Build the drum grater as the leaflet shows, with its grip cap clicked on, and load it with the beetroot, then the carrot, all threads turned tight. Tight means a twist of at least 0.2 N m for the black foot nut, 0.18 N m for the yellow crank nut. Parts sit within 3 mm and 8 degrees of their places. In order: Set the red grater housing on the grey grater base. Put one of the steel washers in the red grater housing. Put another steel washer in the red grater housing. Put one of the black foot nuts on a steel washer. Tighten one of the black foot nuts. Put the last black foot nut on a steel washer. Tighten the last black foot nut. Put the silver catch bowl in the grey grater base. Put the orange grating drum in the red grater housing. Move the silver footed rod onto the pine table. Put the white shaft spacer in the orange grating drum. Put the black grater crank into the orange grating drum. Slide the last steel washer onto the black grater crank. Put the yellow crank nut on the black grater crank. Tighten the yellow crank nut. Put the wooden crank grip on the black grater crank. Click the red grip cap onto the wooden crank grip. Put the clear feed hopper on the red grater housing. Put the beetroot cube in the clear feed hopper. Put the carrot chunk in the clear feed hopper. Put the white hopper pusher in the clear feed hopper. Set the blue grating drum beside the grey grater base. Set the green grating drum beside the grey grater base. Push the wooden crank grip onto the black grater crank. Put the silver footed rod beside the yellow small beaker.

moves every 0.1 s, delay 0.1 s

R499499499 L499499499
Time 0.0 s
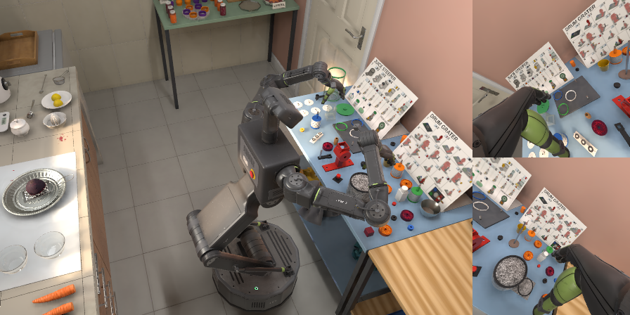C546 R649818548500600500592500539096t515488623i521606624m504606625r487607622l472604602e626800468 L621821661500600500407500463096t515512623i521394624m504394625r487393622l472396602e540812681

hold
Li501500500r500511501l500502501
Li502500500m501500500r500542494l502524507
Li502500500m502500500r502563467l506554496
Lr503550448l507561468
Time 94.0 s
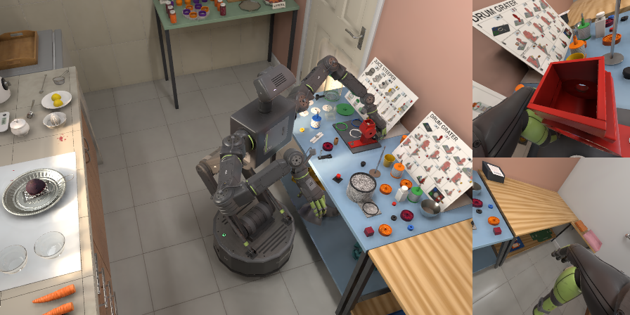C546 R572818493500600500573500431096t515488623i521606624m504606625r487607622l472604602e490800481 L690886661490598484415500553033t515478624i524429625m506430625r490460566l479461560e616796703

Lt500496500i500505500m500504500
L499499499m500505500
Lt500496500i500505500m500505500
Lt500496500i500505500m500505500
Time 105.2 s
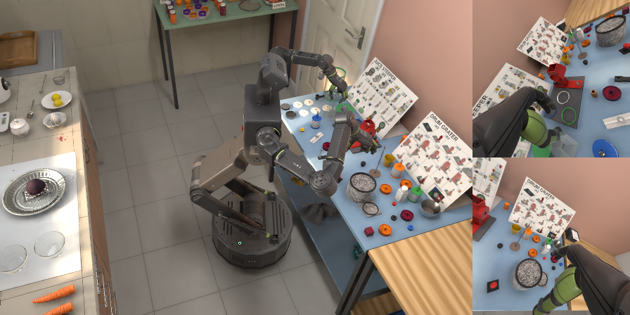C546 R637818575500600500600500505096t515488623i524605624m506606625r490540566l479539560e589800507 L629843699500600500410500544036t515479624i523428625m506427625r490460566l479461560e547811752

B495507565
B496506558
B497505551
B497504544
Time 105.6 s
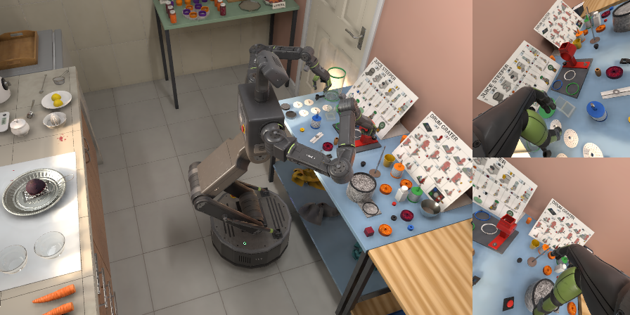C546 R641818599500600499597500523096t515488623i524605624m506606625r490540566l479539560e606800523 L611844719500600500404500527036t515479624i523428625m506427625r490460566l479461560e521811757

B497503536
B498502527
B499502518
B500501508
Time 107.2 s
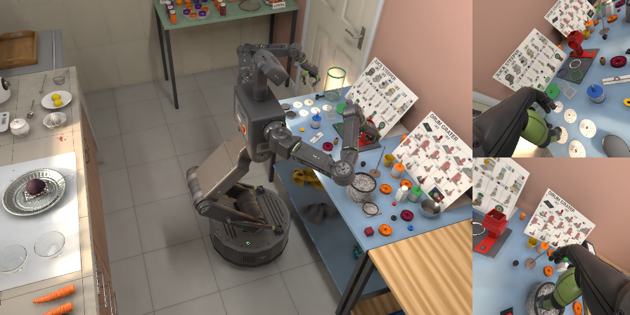C546 R651833592499600500600501503070t515504625i524588626m506590625r490540566l479539560e605807520 L601843727500600500402500518036t515479624i523428625m506427625r490460566l479461560e508812757

R519527462500517499500t500511500i500490500m500488500
R518527461500517499500t500511500i500489500m500488500
R518527461500516500500t500510500i500495500m500490500
R518527461499517500500t500503500i500495500m500495500
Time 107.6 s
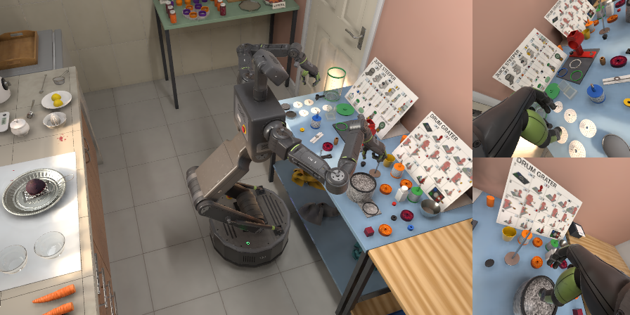C546 R660845575500600500598501478042t515518625i524574626m506575625r490540566l479539560e598811514 L601843728500600500402500518036t515479624i523428625m506427625r490460566l479461560e508812757

R518527462499517500500t500503500m500497500
R518528462500517499500t500502499i500496499m500498499
R518527462500517499500t501512498i499493499m500493499r500500498l500500498
R518527462500517500500t500501500i499500500m501500500r501500500l500499500
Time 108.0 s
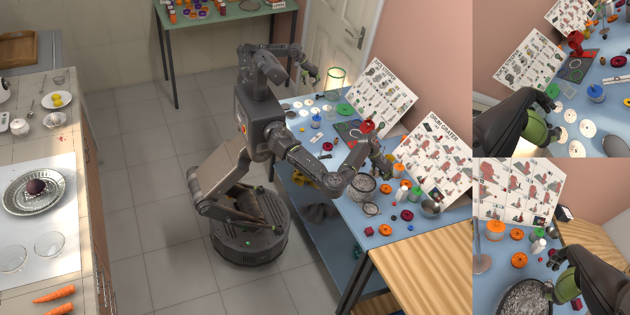C546 R668857559500600500589500454032t515523624i524570625m506570625r490540566l479539559e595814512 L601843728500600500402500518036t515479624i523428625m506427625r490460566l479461560e508812757

R518527462500517500500i500502500r500500501
R519527462499516499500m500503501r500500501l500500501
R519527462499516499500
R518528462500517499500
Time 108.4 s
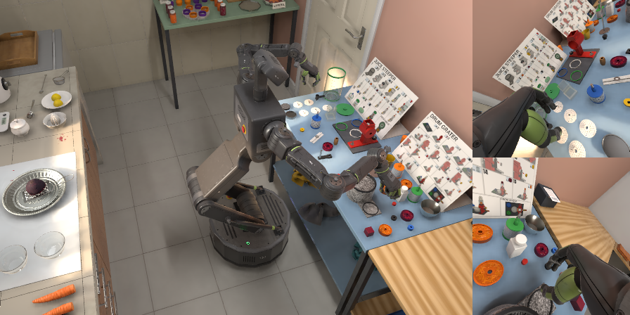C546 R677870543499600500575501434035t515521624i524572625m506572626r490540566l479539560e596817513 L602843727500600500402500518036t515479624i523428625m506427625r490460566l479461560e508812757

R518527462500517499500e509504508
R516525465499516500500e510505510
R510514478499510500500
hold
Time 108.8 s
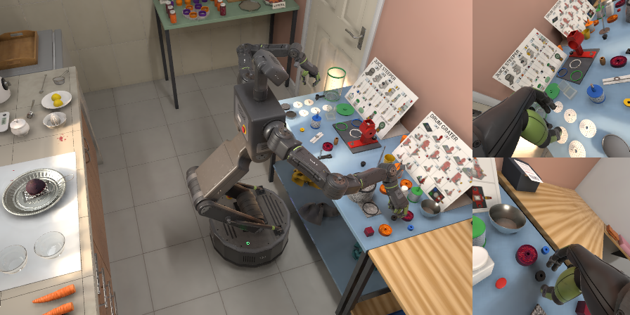C546 R684880529499600500559501419035t515521624i524572625m506572626r490540566l479539560e600820516 L602843727500600500402500518036t515479624i523428625m506427625r490460566l479461560e508812757

R499498500500500499500
hold
hold
hold
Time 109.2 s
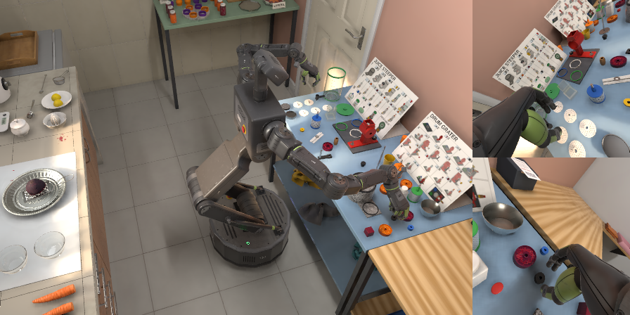C546 R684880529500600500559500419035t515521624i524572625m506572626r490540566l479539560e600820516 L601843727500600500402500518036t515479624i523428625m506427625r490460566l479461560e508812757

hold
R499498500
R499497500
hold
hold
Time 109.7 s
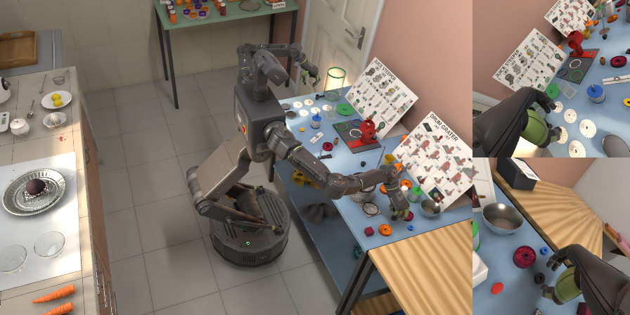C546 R684880529500600500559500419035t515521624i524572625m506572626r490540566l479539560e600819516 L602843727500600500402500518036t515479624i523428625m506427625r490460566l479461560e508812757

hold
R500513501
R500526502
R500526502
R500517501
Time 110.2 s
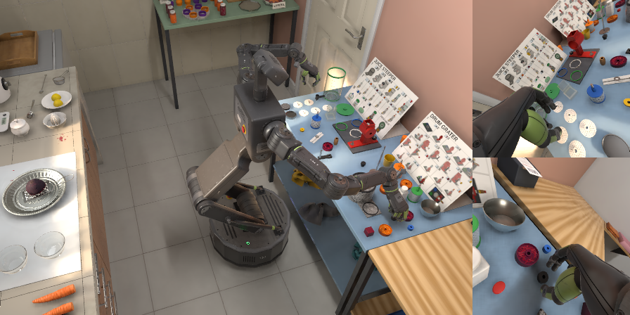C546 R684887529500600500559500419035t515521624i524572625m506572626r490540566l479539560e601822518 L602843727500600500402500518036t515479624i523428625m506427625r490460566l479461560e508812757

R499508500
hold
hold
hold
